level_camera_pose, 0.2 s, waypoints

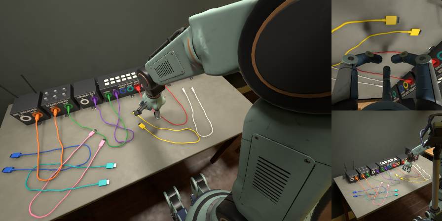R -54 499 387, -6 98 21, -34 -22 92, 23, tips 0 -20 132, 17 10 133, -17 9 132. Base. Camera 589, 0 79 61, 100 0 0
R487625347494598521466478592023t500500500i500500500m500500500 B500500500

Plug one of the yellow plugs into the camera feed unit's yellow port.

R479625351487597520443476578023t500499500m499501500
